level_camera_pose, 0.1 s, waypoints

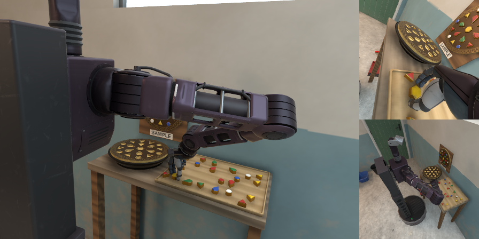R 13 400 736, 0 100 0, -41 0 91, 36, tips 13 15 104, 20 64 105, 5 63 105, -8 34 56, -18 33 50. Base. Camera 422, 2 25 97, 100 -7 0
R503600434500600500459500591036t500500500i500500500m500500500r500500500l500500500 B500500500

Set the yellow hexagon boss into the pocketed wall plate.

R503601434500600500459500591037m500501500r500500501l500500498
